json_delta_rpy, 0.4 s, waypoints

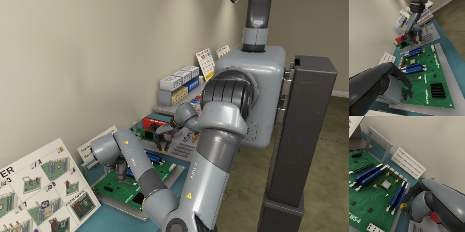R 397 -100 95, 0 0 -100, 100 -8 0, 0, tips 16 35 123, 24 57 125, 6 45 64, -13 42 56. L 432 171 117, 0 0 -100, -46 89 0, 0, tips 17 -36 124, 24 -56 125, 6 -44 75, -13 -40 67. Base. Camera -33 741 702, 37 -83 -43, -91 -41 0

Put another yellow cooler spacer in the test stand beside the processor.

{"right": {"position": {"x": 26.2, "y": 81.3, "z": -1.1}, "rotation": {"roll": 0.0, "pitch": -0.3, "yaw": 10.2}, "thumb": {"thumb_x": 2.8, "thumb_y": 7.1, "thumb_z": -2.0}, "index": {"index_x": -1.0, "index_y": -7.8, "index_z": -2.2}, "middle": {"middle_x": 0.0, "middle_y": 0.0, "middle_z": -0.8}, "ring": {"ring_x": 0.0, "ring_y": 0.8, "ring_z": 0.1}}, "left": {"position": {"x": 0.1, "y": 0.3, "z": 0.1}, "thumb": {"thumb_x": 0.1, "thumb_y": 0.0, "thumb_z": 0.0}, "index": {"index_x": 0.1, "index_y": 0.1, "index_z": 0.0}, "middle": {"middle_x": 0.0, "middle_y": 0.0, "middle_z": 0.3}, "ring": {"ring_x": 0.0, "ring_y": 0.2, "ring_z": 0.4}}}
